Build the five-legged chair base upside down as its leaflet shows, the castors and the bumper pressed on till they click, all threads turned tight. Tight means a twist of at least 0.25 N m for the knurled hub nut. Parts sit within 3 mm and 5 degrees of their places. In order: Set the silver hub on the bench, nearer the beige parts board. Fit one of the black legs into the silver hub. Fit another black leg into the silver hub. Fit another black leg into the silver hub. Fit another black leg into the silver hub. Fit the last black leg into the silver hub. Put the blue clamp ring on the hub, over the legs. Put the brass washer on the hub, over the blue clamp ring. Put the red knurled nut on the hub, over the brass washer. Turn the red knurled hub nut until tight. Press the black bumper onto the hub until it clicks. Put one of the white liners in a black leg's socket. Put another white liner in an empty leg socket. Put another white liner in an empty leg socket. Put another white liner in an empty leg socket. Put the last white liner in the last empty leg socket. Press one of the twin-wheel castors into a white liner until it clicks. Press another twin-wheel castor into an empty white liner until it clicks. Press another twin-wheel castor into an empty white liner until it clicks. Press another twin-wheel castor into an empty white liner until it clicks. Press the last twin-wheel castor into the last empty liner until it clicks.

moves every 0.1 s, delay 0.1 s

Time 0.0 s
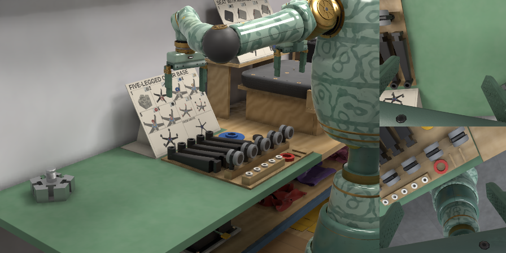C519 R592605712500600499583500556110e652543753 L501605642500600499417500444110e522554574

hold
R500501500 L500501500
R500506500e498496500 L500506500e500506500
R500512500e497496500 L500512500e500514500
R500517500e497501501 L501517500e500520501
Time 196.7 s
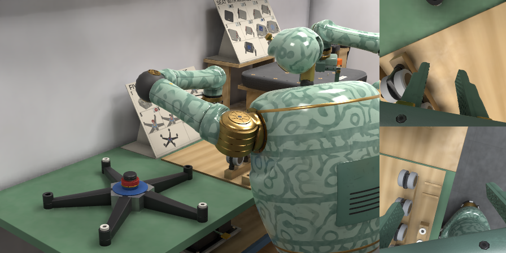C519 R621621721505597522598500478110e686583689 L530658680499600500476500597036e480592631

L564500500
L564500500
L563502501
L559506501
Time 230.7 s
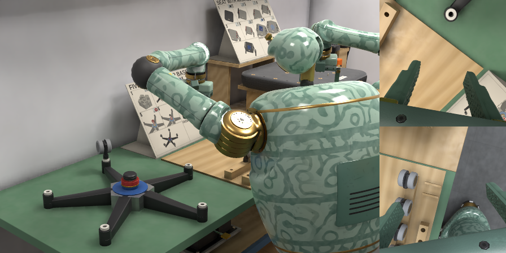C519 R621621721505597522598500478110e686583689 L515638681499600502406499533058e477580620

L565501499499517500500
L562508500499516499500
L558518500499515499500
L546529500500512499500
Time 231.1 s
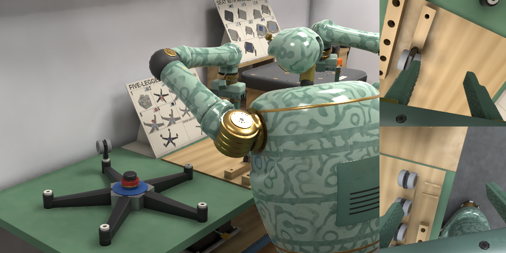C519 R621620721505597522598500478110e686583689 L542640681499600500416499555058e490580633

L531539500500508500500
L516539500500505500500
L507531500
L502519500e498510503
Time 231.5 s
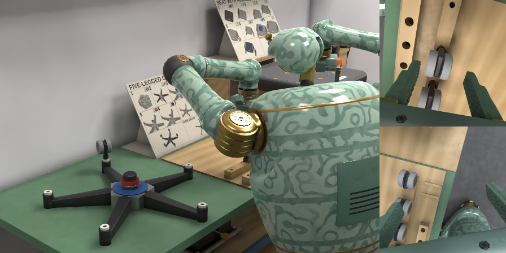C519 R621621721505597522598500478110e686583689 L553655681499600500423499564058e494588641

Le498503500
hold
L500500500
hold
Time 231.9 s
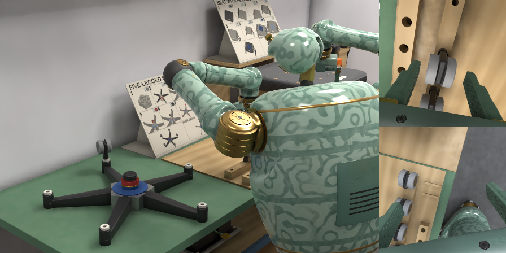C519 R621620721505597522598500478110e686583689 L554659681499600500423500564058e494589641

L501502501
L503505503500500499500
L503510503
L502515501
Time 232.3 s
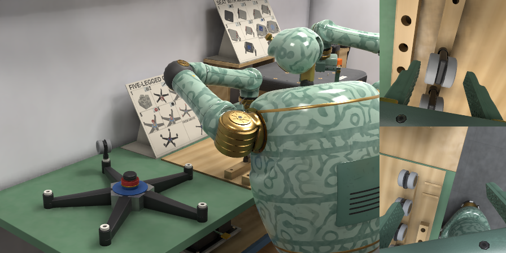C519 R621621721505597522598500478110e686583689 L554660682500600500423500564058e495591642

L501518500501501500500
L500519500
L500518500
L500517499
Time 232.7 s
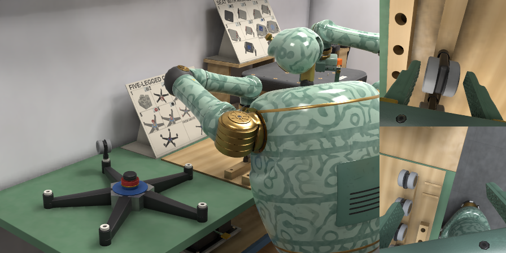C519 R621621721505597522598500478110e686583689 L555668682500600500424500564058e495596644

L500513499
L500509499
L500504500
hold
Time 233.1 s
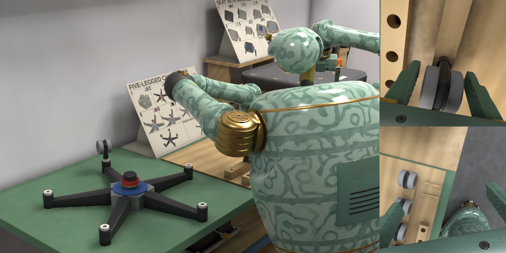C519 R621621721505597522598500478110e686583689 L555674682500600501424500564058e495599644

L500500500
hold
hold
L500499499500500500460
L500499499500500500460
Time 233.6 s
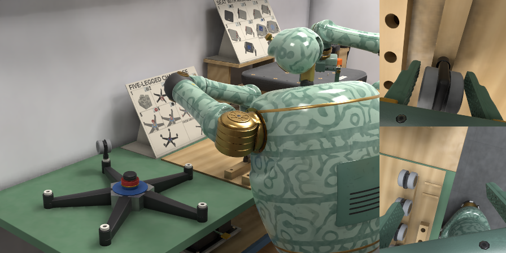C519 R621621721505597522598500478110e686583689 L555674682500600501424500564058e495599644

L500499499500500500460
L500500500500500500490
L500493500500500500490
L500482499500500500490
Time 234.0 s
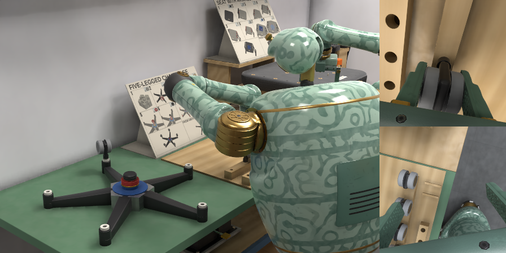C519 R621621721505597522598500478110e686583689 L555673682501600500424500564042e495599644

L500471499
L500463499
L489464498500495500500
L470469497500488500500
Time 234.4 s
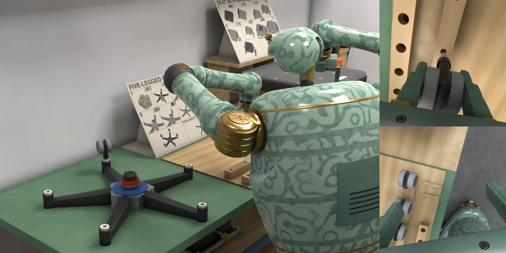C519 R621621721505597522598500478110e686583689 L553659682500600501422500562042e493590641

L453480495500482500500
L444491492500479500500
L441498491500477500500
L440500489500476500500
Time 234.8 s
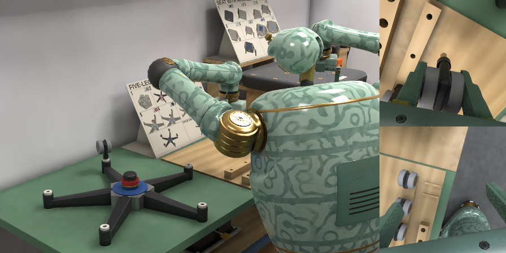C519 R621621721505597522598500478110e686583689 L530654679501600501407500537042e480586627

L441500488500477500500
L441499487500477500500
L441499485500476500500
L442500484500476501500
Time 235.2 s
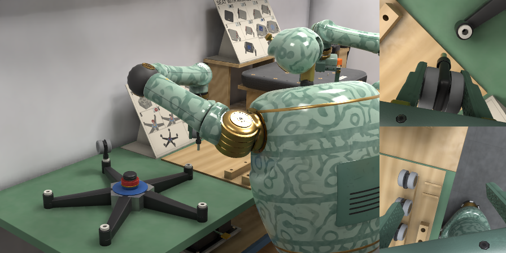C519 R621621721505597522598500478110e686583689 L505654674501600502400501503042e468587611

L441500482500476501500
L442500481500476500500
L443500479500476500500
L443500478500475501500e491504467
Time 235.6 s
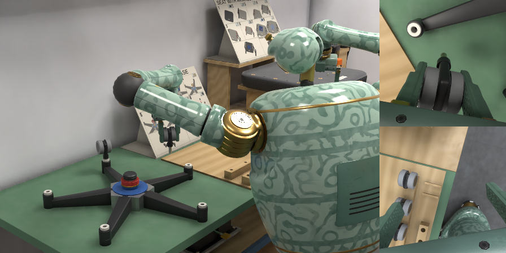C519 R621621721505597522598500478110e686583689 L481654666500600502405501468042e461590595

L443500476500475501500
L444500475500476501500
L445500473500476501500
L446499472500476501500e495514473
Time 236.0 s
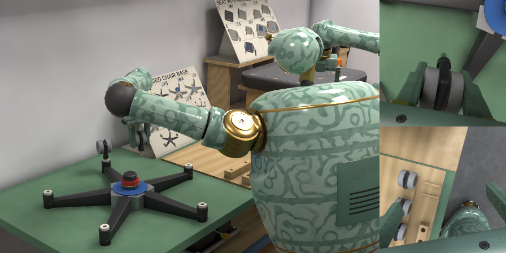C519 R621621721505597522598500478110e686583689 L454654654498600502426500433042e458593582

L446499470500476501500
L447500469500476501500
L448500468500476501500
L449500467500476501500
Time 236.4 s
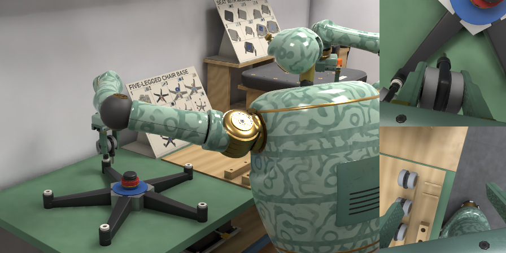C519 R621620721505597522598500478110e686583689 L434654643497600502450501414042e457599572

L449500465499476501500
L450500464499476501500
L451500463500476501500
L453499463500477501500
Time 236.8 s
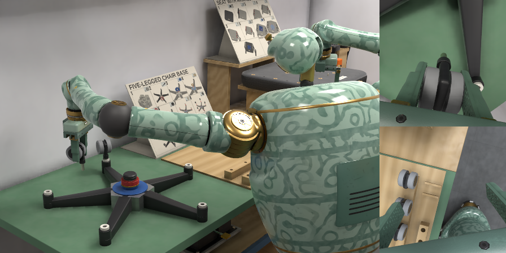C519 R621621721505597522598500478110e686583689 L413654628497600501483500401042e457601568

L455502463499478501500
L459507465499480501500
L470512473499485502500
L484516485500492502500
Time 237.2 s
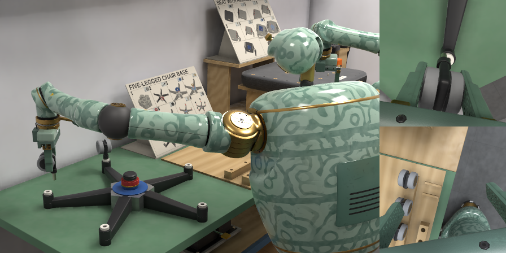C519 R621621721505597522598500478110e686583689 L396657614496600499511500401042e456603570

L494514495500497501500
L498507499
hold
hold
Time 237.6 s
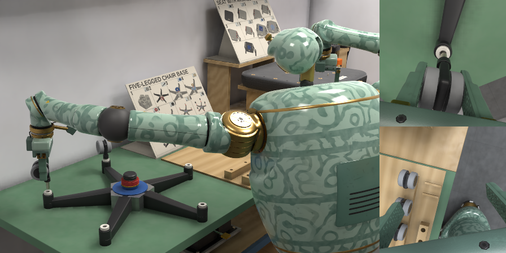C519 R621621721505597522598500478110e686583689 L395661613496600499514500401042e456605571

L499500500
L499502501
L499504501499500500500
L500504500
L500505499
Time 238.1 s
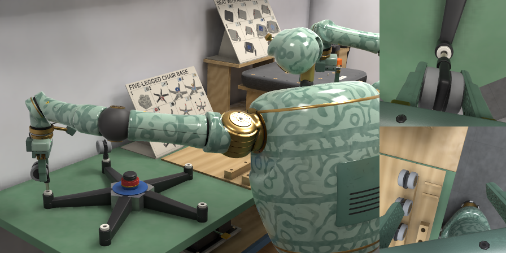C519 R621621721505597522598500478110e686583689 L394663613496600498514499401042e456605572

L500506499
L500507499
L500507500
hold
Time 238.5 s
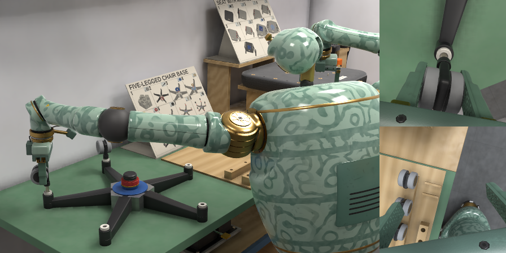C519 R621621721505597522598500478110e686583689 L394666613496600498514499401042e456606572

hold
hold
L501503500
L500506501
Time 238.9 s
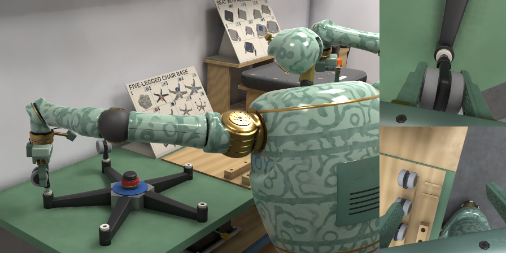C519 R621620721505597522598500478110e686583689 L394667613496600498514499401042e456606572

L500507500
L500506500
L500505499
L500507499
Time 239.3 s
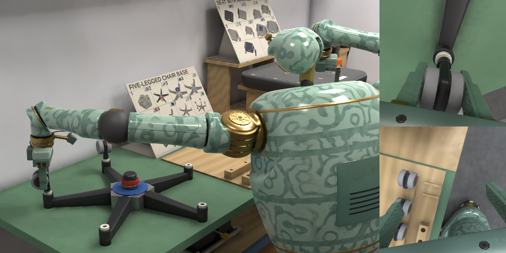C519 R621620721505597522598500478110e686583689 L394669614495600498514499401042e456607573

L500509499
L500511499
hold
hold
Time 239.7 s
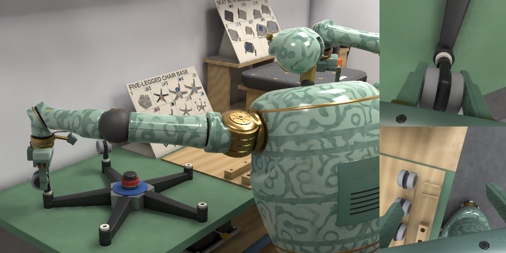C519 R621621721505597522598500478110e686583689 L394669614495600498514499401042e456607573

L500507499
L500503499
L500500499
L500497499
L500495499
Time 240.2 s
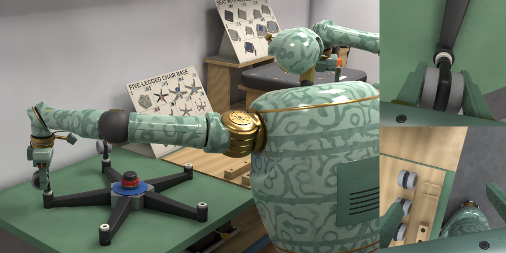C519 R621621721505597522598500478110e686583689 L394669614496600498514498401042e456607573

hold
L501495500
L501496500
hold
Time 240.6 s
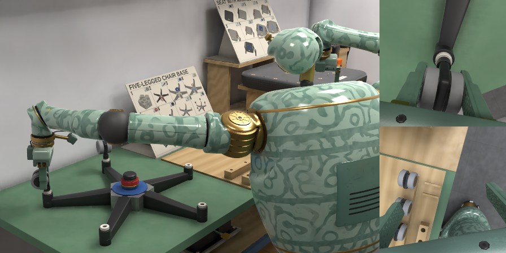C519 R621620721505597522598500478110e686583689 L394669614494600498514498401042e456607572

hold
L501499499
L501502499
hold
L501500500
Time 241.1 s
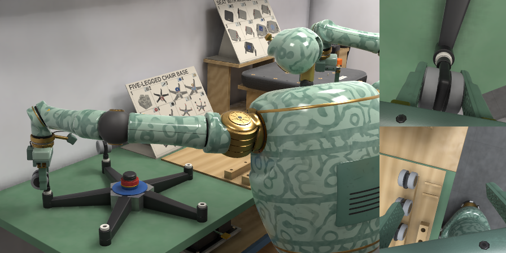C519 R621620721505597522598500478110e686583689 L394669613496600498514499401042e456607573

hold
hold
L501500500501501500516
hold
hold
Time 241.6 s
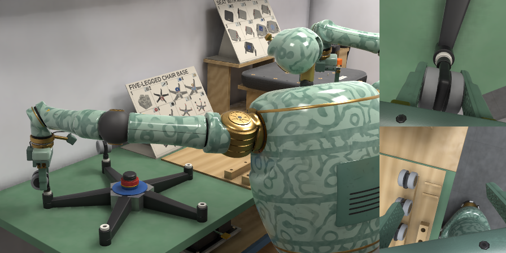C519 R621621721505597522598500478110e686583689 L394670614495600498514499401058e456607573

hold
L500493500
L501481499
L501470500
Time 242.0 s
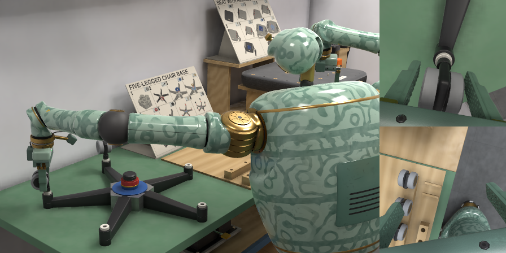C519 R621621721505597522598500478110e686583689 L394668614496600499514499401058e456606572

L501464499
L503460501
L506456504500502500500
L516462513500507500500
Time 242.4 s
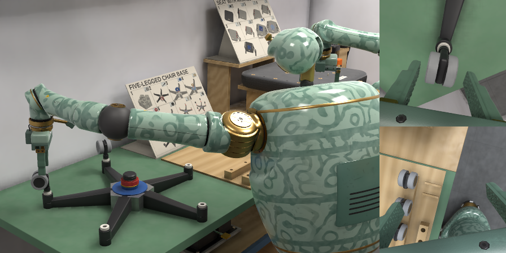C519 R621621721505597522598500478110e686583689 L395652614495600499513500401058e456601572

L532476526499514499500
L544489535499520499500
L549496539500522499500
L550499538500522499500
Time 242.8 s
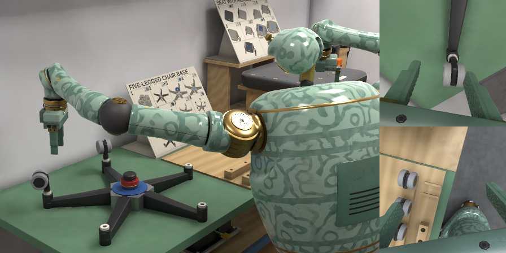C519 R621621721505597522598500478110e686583689 L409642626495600499491499400058e457600570

L552500538500523499500
L553500537500523499500e501493509
L553500535500522499500e501491513
L554500534500523499500e501491517
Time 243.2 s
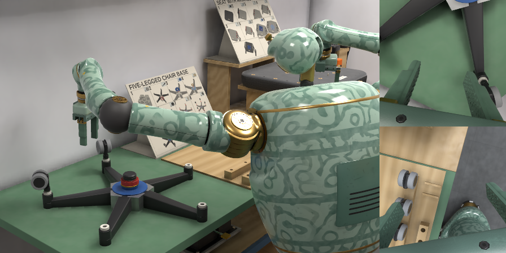C519 R621620721505597522598500478110e686583689 L430642641495600500459498409058e457597574

L555501534500523498500
L556501533500523498500
L556501532500523499500
L557500531500523499500
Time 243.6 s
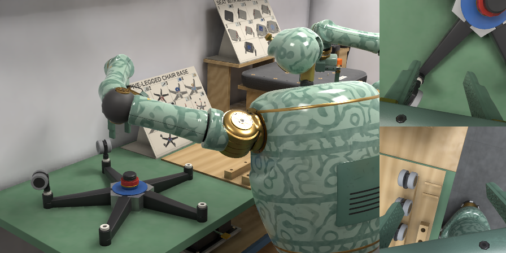C519 R621621721505597522598500478110e686583689 L453643655497600501432499427058e458594583

L558500530500523499500
L558500529500523499500
L558501528500523499500
L559501526499523499500
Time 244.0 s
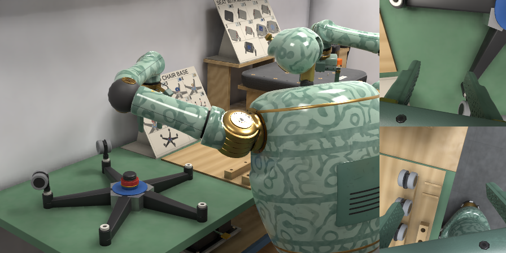C519 R621621721505597522598500478110e686583689 L477642668498600502411499454058e462590598

L559501525499523499500
L559501524500523499500
L560500523500522499500
L560500522500522499500
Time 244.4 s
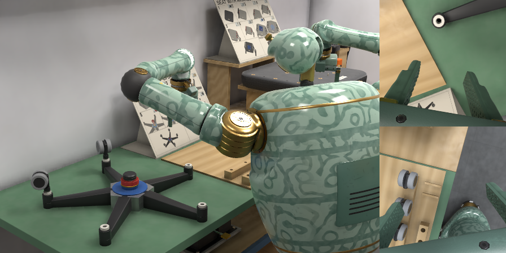C519 R621621721505597522598500478110e686583689 L502643678499600501401499486058e470588615

L560500521500522499500
L560501519500522500500
L561500518500523500500
L562500518500523499500
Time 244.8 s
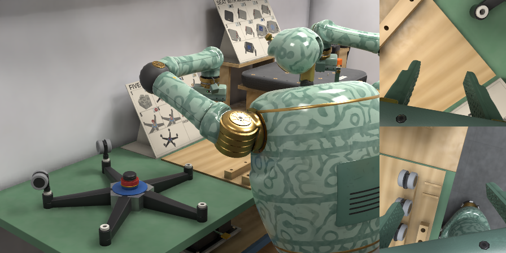C519 R621621721505597522598500478110e686583689 L527643687499600500402499519058e484588632

L561501517500522499500
L561502515500522500500
L560504514500522500500
L552514512501519499500
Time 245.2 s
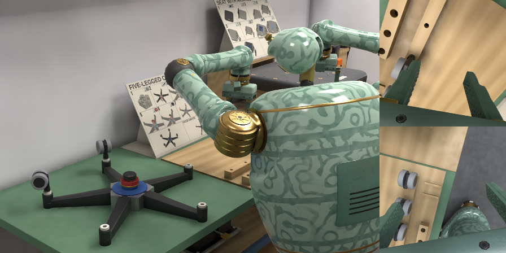C519 R621621721505597522598500478110e686583689 L553643694499600499413499550058e503590646

L537532508501513499500
L520538504501507500500
L508532502500503500500
L503520500
